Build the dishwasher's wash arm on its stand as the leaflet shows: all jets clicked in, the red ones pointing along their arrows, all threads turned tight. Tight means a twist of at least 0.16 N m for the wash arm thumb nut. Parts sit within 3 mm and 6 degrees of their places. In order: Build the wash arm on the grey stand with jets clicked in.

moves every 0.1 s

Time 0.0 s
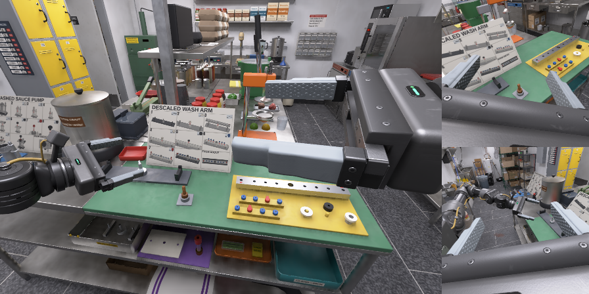C531 R509515297409510539538485591110e633522279 L443569356565520573564536433110e346548268 E512532

hold
R500497500 L500497500
R500490500e500491500 L500490500e500491500
R500481499e500482500 L500481500e500482500
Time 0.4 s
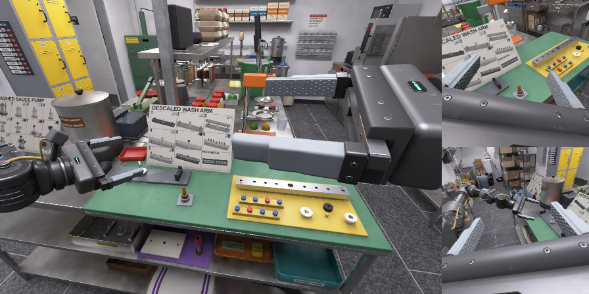C532 R509514297409511539538485591110e633522278 L443568356565520573564536433110e346548268 E512532

R500474499e500475499 L500474499e500476500
R500474499e500475499 L500474499e500477500
R500476500e500477499 L500475500e500478500
R500480500e500480500 L500480500e500480501
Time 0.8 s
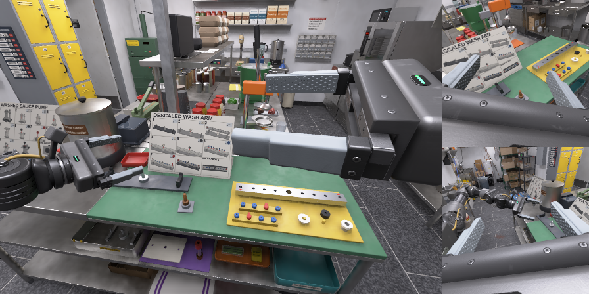C531 R509513297409510539538485591110e633522278 L443566356565520573564536433110e346549268 E512532

R500484501e501482501 L500484500e500481501
R501490500e501487502 L501490500e500484501
Le500492501
hold
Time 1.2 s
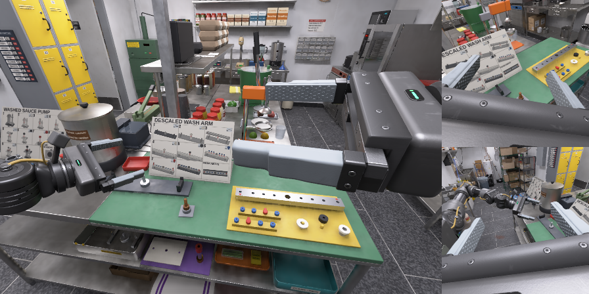C531 R509516297409511539538485591110e633522279 L443569356565520573564536433110e346548268 E512532

hold
hold
R499499500
B501500498
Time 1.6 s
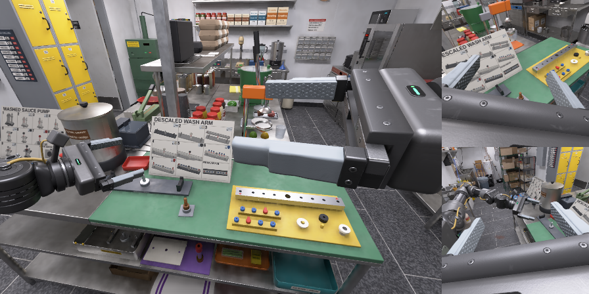C531 R509515297409510539538485591110e633522279 L443569356565520573564536433110e346548268 E512532

L500499500 B506500490
B514500475
B523499459
R504501505 L504502505 B531498445
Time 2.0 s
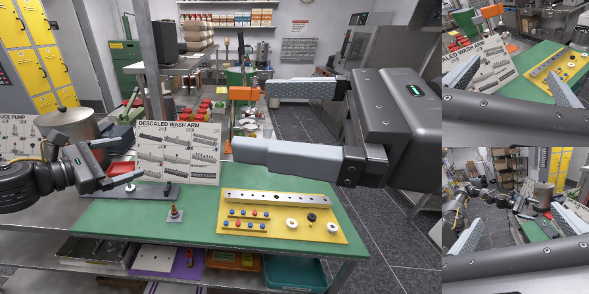C531 R509515297409511539538485591110e632522281 L443568356565519573564536433110e346548264 E512532

R505501505 B537498435
B541497429
L502499500 B543497426
B543497425
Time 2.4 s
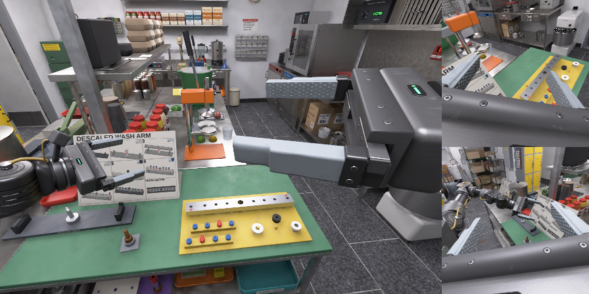C532 R510515297409511539538485591110e631522280 L443569356565520573564536433110e345549262 E512532

R501500498 B540497431
B535498438
B529498450
L499498497 B521499465
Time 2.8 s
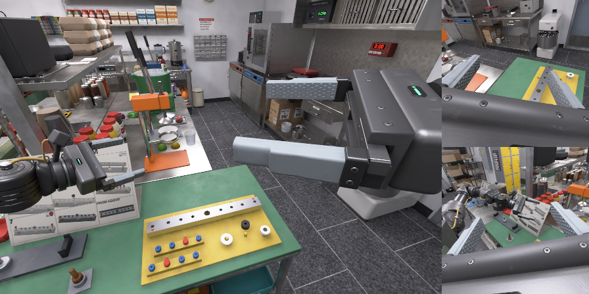C532 R510515297409510539538486592110e631522278 L443569356565520573564536432110e345549264 E512532

L497498496 B512499480
hold
R496499496 L496499496
hold
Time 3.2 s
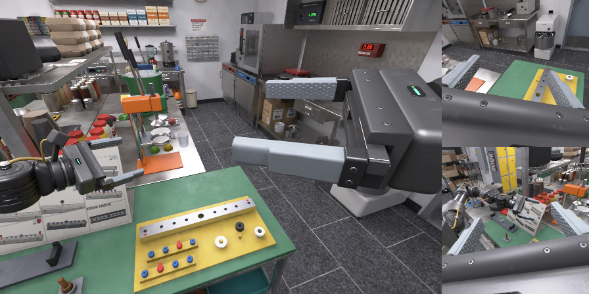C531 R509515297409510539538485591110e633522279 L443568356565520573564536433110e346548268 E512532

hold
R502500502
hold
hold
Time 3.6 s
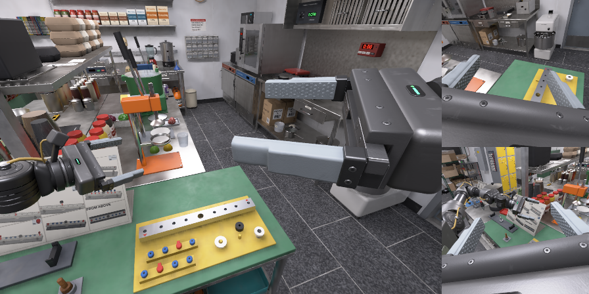C532 R509515297409510539538486591110e632522278 L443568356565520573564536433110e346548267 E512532

hold
E502501
E518508
E548521
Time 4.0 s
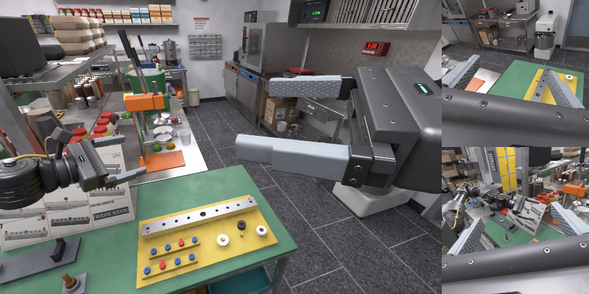C532 R511515297410510542541485590110e634522275 L447568358568520571562536431110e348548273 E513533

E582536
E609548
E618552
E608547
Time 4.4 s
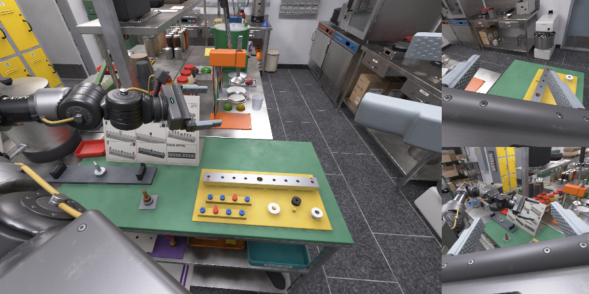C543 R539511289435510576574485566110e642518218 L505564371591520537528536411110e380544335 E538543

E579535
hold
hold
hold
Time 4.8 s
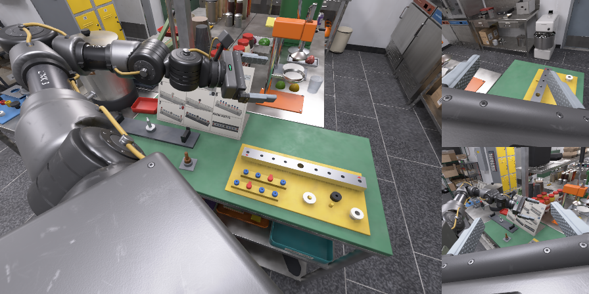C548 R550509281452510587586485549110e636516191 L534562369596520517509536407110e403542359 E549549

hold
hold
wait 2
L503504497499504501460
L505508494499508502460
